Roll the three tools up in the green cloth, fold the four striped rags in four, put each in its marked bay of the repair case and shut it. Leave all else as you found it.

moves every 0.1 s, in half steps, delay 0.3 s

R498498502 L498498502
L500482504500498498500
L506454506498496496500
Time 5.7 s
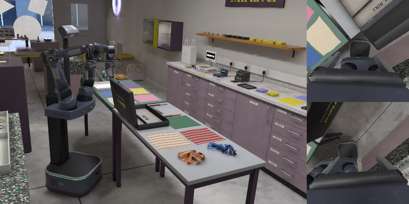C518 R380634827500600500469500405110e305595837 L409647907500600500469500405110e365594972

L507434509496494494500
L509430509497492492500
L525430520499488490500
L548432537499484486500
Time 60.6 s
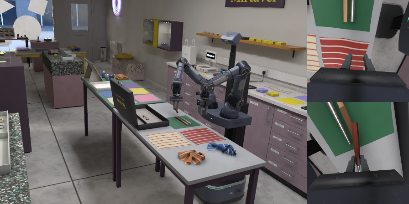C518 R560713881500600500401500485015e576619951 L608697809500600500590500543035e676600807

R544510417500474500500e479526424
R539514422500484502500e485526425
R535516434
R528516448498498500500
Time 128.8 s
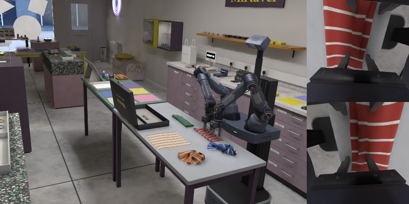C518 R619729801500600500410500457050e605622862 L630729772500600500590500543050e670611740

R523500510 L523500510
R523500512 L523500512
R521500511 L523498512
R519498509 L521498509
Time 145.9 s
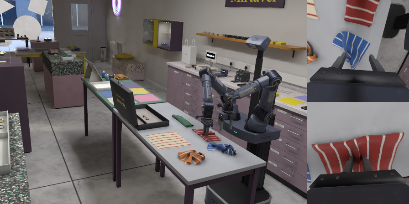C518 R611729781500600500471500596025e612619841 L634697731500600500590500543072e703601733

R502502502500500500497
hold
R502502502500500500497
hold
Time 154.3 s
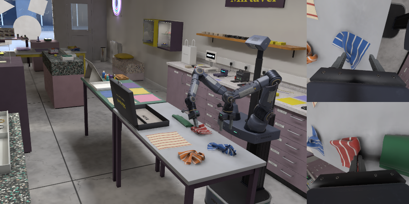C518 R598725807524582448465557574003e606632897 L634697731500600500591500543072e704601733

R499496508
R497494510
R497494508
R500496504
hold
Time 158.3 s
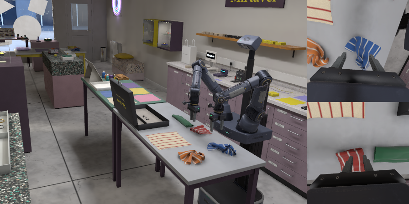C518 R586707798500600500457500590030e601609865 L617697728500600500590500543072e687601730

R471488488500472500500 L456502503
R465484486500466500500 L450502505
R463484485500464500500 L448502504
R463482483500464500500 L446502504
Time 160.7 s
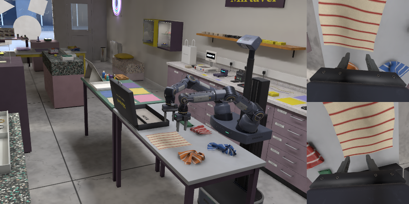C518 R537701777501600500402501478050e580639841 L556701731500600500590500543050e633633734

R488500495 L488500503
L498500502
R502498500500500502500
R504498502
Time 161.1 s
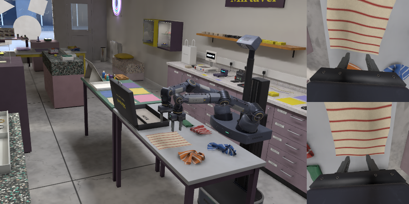C518 R529702773500600500409500459050e580645833 L547702731500600500590500543050e626642740

hold
R502498502
hold
hold
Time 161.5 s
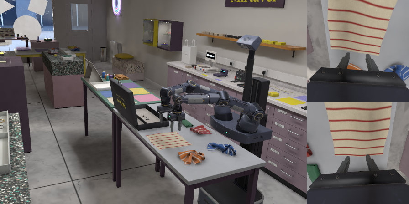C518 R529702772500600500410500457050e580646832 L546702731500600500590500543050e625642740

hold
hold
L504498500
hold
L504498500
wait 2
R500514502 L502516500500502500500
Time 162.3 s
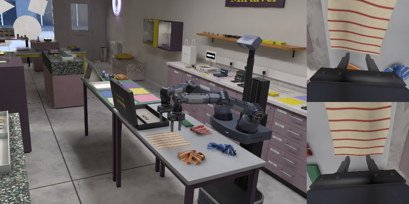C518 R529702772500600500410500457050e580646832 L547702731500600500590500543050e625642740

R498532504500502500500 L500534498500504500500
R496550506500504500500 L496548498500504500500
R496554506500504500500 L496552498500504500500
R496558506500504500500e488536503 L496558498500504500500
R496556506500504500500 L496556498500504500500
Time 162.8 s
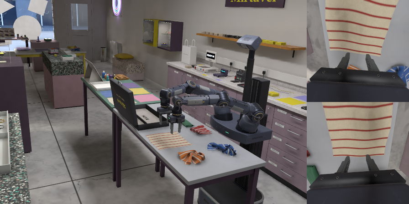C518 R528706773500600500409500458050e579647832 L546707731500600500591500541050e625644740

R498556504 L498556498
R500554504500502502500 L500554498
R502548500 L502548500
R502536500 L502538502
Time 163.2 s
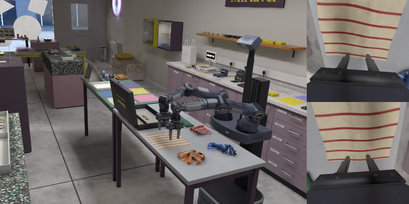C518 R526719774500600500408500461050e577653834 L545719730500600500592500539050e623650739

R502524502 L504524500
R502514502 L504512500
R502506502 L504506502
hold
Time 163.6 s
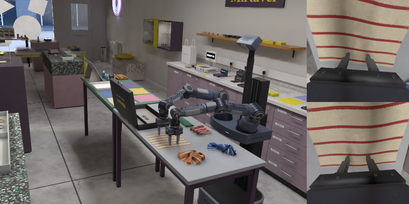C518 R526728774500600500408500461050e576657834 L544728730500600500592500539050e621655739

L502502502
hold
hold
R502504502500500500495 L504502502500502500495
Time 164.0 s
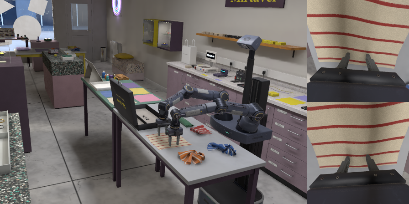C518 R526729774500600500408500461050e576658834 L545729730500600500592500539050e621655738

hold
hold
L502502502500500500495
R502504500500500500495 L502502502500500500495
L502502502500500500495
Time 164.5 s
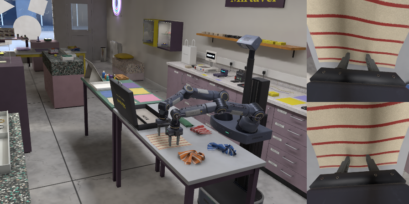C518 R526729774500600500408500461050e576658834 L545729730500600500592500538047e621655738

R502504502500500500495 L504502502500500500495
L504502502500500500495
R504504502500500500495 L504502500500500500495
L502502500500500500495
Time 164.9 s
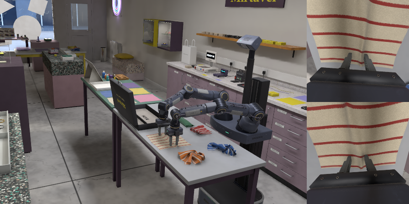C518 R526729774500600500408500462040e576658834 L544729730500600500592500538037e621655738

R502504502500500500495 L502502500500500500495
L502502502500500500495
R502504500500500500495 L504502502500500500495
L504502502500500500495
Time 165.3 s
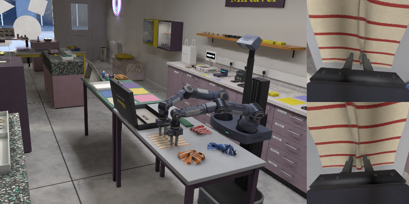C518 R526729774500600500408500462031e576658834 L545729730500600500592500538028e621655738

R504504502500500500495 L502502500500500500495
L502502500500500500495
R502504502500500500495 L502502502500500500495
L504502502500500500496
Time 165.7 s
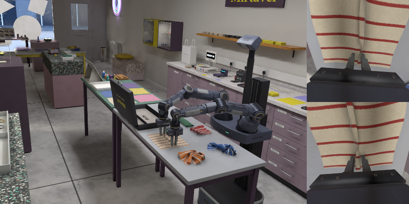C518 R526729774500600500408500462021e576658834 L545729730500600500592500538018e621655738

R502504502500500500497 L502502500500500500497
L502502500
R502504502500500500497 L502502500500500500497
hold
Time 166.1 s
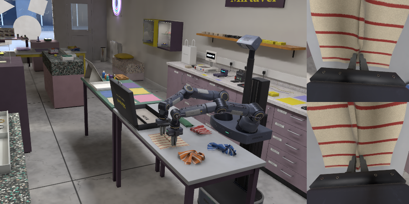C518 R526729774500600500408500462012e576658834 L545729730500600500592500538009e621655738

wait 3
L504502502500500500505
hold
hold
L502502500
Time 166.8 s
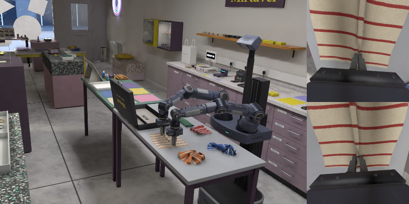C518 R526729774500600499408500462009e576658834 L544729730500600500592500538002e621655738

hold
hold
hold
hold
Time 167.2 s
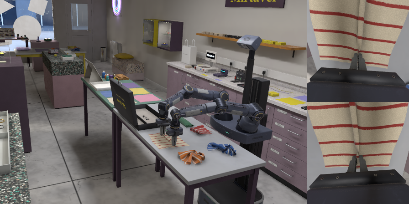C518 R526729774500600499408500462009e576658834 L544729730500600500592500539002e621655738

hold
R502504502502500500495 L504502502500500500490
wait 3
L502502500
hold
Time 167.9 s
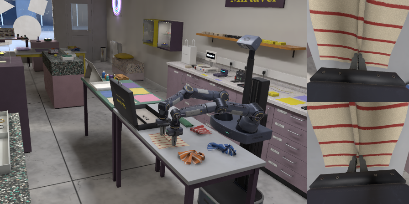C518 R526729774500600500408500462009e576658833 L545729730500600499592500539002e621655738

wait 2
R502502502
R502500502 L504500502
L504498502
R504498502
L502496500
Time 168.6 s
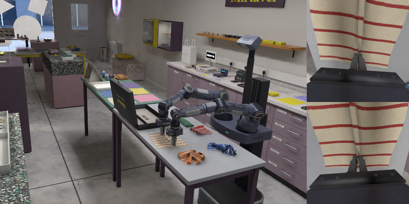C518 R526729774500600500408500462007e576658833 L544729730500600500592500539002e621655738

hold
hold
hold
hold
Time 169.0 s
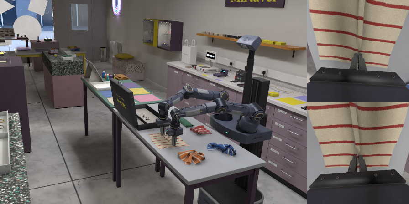C518 R526729774500600500408500462007e576658834 L545729730500600500592500539002e621655738

R502482502498500502500 L504484502
R502466500 L504466502500500502500
R504448500498498504500 L506448502498500504500
R506440500498498506500 L506440502498498506500
R504434500498498506500 L504436502498498506500
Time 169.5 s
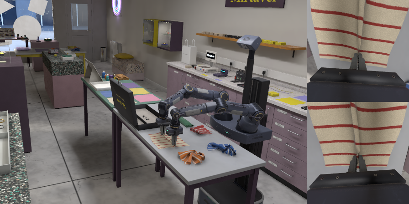C518 R526727774499600499408499462007e576657834 L544727730500600500592500539002e622654738

R502436500498498506500 L502436502497498508500
R496434498495498510500e505474508 L500436500495498510500
R494436498495498512500 L498436498495498510500
R494442498495498512500 L498442500495500510500
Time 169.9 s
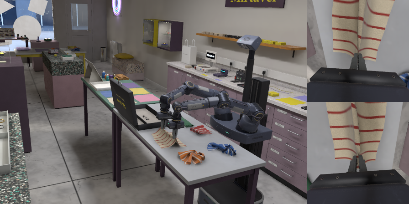C518 R526716774496600498408496461007e577649837 L545716730496600498592504539002e625646738

R494450496495498510500 L496450500495500512500
R496460498495500508500 L498460498495498510500e512482495
R498470498498500506500 L498468498498498506500
R498482500498500504500 L500482498498500504500
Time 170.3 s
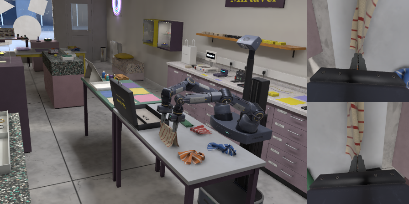C518 R525702773488599494410487460002e579643839 L544702730489599495591513540002e629637738

hold
hold
hold
hold
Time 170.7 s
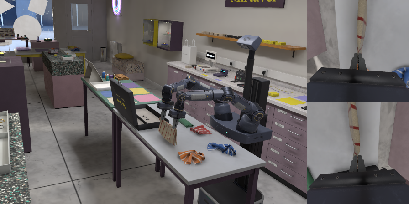C518 R524697772484599493410483460002e580639840 L543697730484599493590517540002e631634737

hold
hold
hold
hold
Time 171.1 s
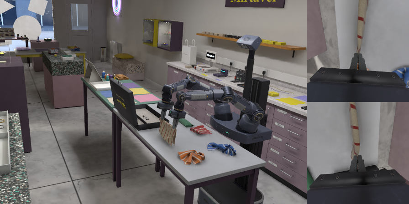C518 R524697773484598492410483460002e580639840 L543697730484598492590517540002e631633737

hold
hold
hold
hold
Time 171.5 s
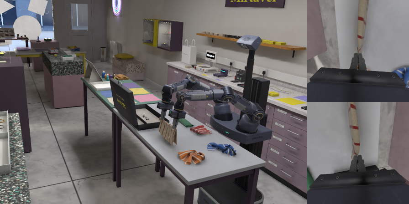C518 R524697773484598492410483460002e580639840 L543697730484598492590517540002e631633737

hold
hold
hold
hold
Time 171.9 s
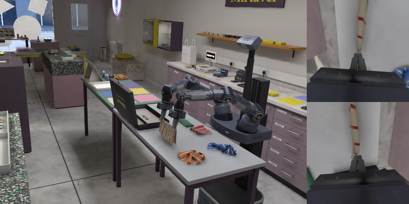C518 R524697773484598492410483460002e580639840 L543697730484598492590517540002e631633737

hold
hold
hold
hold
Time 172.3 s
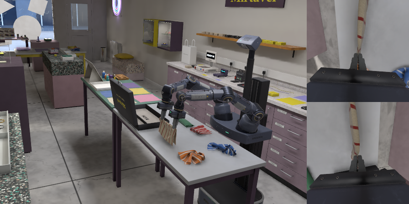C518 R524697773484598492410483460002e580639840 L543697730484598492590517540002e631633737

hold
hold
hold
hold
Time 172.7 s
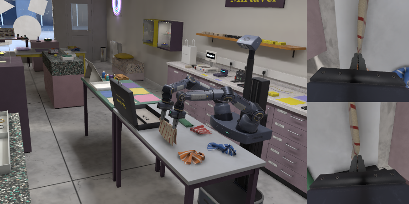C518 R524697773484598492410483460002e580639840 L543697730484598492590517540002e631633737

hold
hold
hold
hold
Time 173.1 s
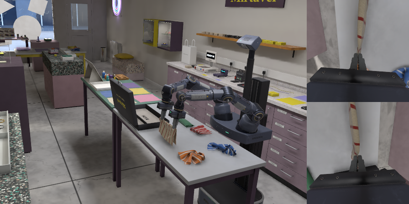C518 R524697773484598492410483460002e580639840 L543697730484598492590517540002e631633737

hold
hold
R510504505500500504500 L510504505500498502500
R519510509498498506500 L519510509498498506500
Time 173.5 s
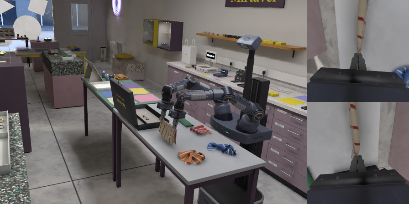C518 R524697773484598492410483460002e580639840 L543697730484598492590517540002e631633737

R527514514497498508500 L529514512495498508500
R531518514495498510500 L535516516495498510500
R533522514495498510500 L533520516497498510500
R531524516495498510500 L533522516495500510500
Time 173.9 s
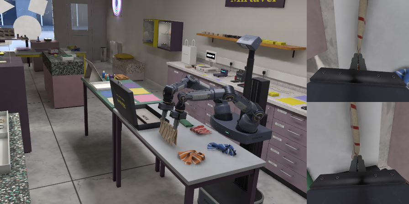C518 R526699774482598491411480459002e580638843 L546699731482598491589520541002e633631736

R531526516495500512500 L533526514495500512500
R531526516495500512500e504488530 L531526516495500512500
R531526514493500512500 L531528514495500512500
R529526514493500510500 L529528514493500512500
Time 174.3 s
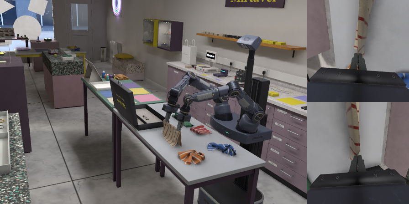C518 R532704777475596488413472459002e581632852 L552703734475596488587528541002e641623734

R529526514495500510500 L529526514493500512500
R529526514495500512500 L531526514495500512500
R529528514493500514500 L529526512495500512500
R529526514493500514500 L529526514493500514500
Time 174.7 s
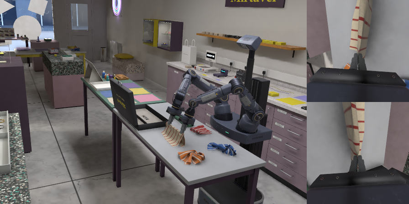C518 R539710779467593484416463460002e583629858 L558710737467593484584537539002e646618735

R529526514493500514500 L527526514493500514500
R527526514493500514500 L529526514493500514500
R529526514495500514500 L529526514493500516500
R529524514495500514500 L529524514493500516500e485486571
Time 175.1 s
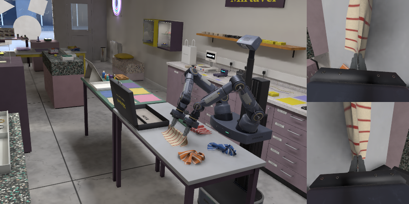C518 R544716782458589480420454462002e585625860 L564715740458589480580546538002e648613740

R529522514493500514500 L531522514493500514500e486492561
R529518512493500514500 L531520512493498512500e490500523
R527514512493500514500 L529516512493498512500e497508486
R527512512495500512500 L525512512495500514500e498512466
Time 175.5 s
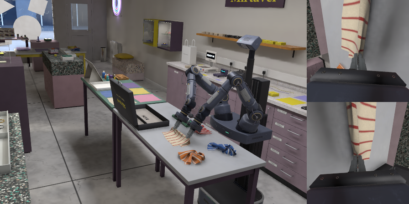C518 R550721785449583476425444464002e587622859 L570721742449583476575556535002e647609752

R523508512495500510500 L521506509495500512500
R519506509495500510500 L517506509495500510500
R514504507 L511504509497500508500
L506500504
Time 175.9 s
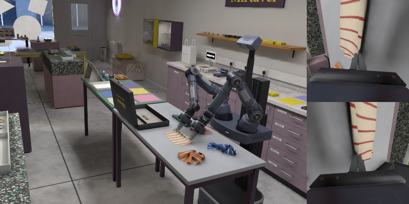C518 R556724788442577473431436467002e587623859 L576724745443577473570564533002e646610752

hold
hold
hold
hold
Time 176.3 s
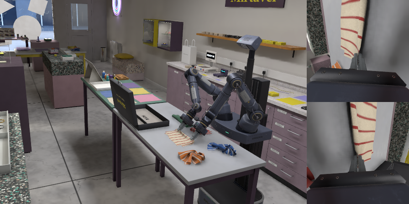C518 R558725789440575471433433468002e585625859 L578725746440574471567567532002e645612749

L500498500
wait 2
R502498500500500502528 L502498500500500500528
R504498500 L504498500
R508496503 L508494503
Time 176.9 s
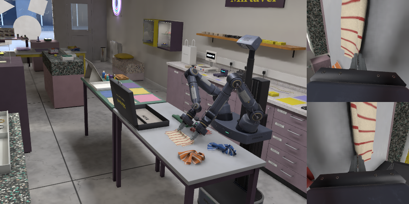C518 R558725789440575472433433468002e586625859 L578725746440574471567567532002e645611749

R510494505 L510494505
R510492505 L508494505
L506496502
hold
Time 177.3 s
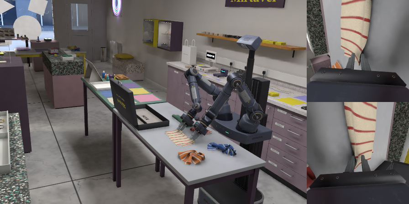C518 R558725789439574472433433468026e586625859 L578725746440574471567567532025e646611749

hold
hold
R510484505503500492500 L510484503503500492500
R515470509507500484500 L518470505507500484500
R512464507509500483500 L516464503507500480500
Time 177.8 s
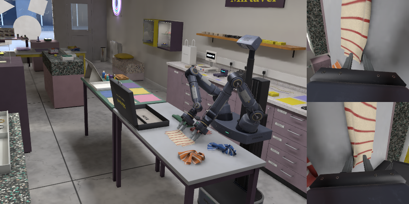C518 R559724789439574472433433468030e586624859 L579724747440574471567567532030e647610749

R504470502509500483500 L506470500509500483500e526476530
R500474502507500482500 L498472498509500485500e522486499
R494472500509502481500 L495474492509498483500e521498463
R486468499512502475500 L491470489512500475500e517510429
